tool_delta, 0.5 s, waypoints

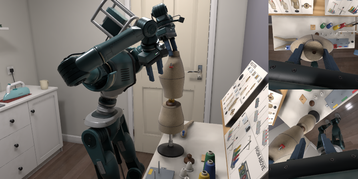R 86 182 911, 19 91 37, -70 39 -60, 46. L 186 112 1093, 30 94 -18, -53 1 -85, 55. Base. Camera 1437, -1 26 97, 100 2 0

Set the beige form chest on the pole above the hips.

R527506584505502457500 L484502524500500500486 B500500500
